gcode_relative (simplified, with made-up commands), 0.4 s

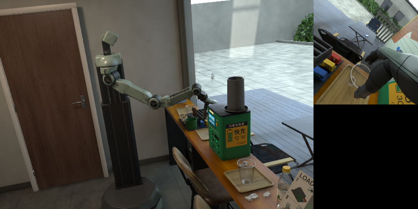R 388 721 149, 0 0 -100, 0 100 0, 106, tips 19 -7 148, 31 119 150, 8 118 150, -14 48 79. Base. Camera 2159 26 881, -94 14 -31, 18 98 -11

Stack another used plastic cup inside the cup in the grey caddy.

G91 G1 X0.2 Y-0.3 Z-20.5 A0.0 B0.0 C0.0 S105.8
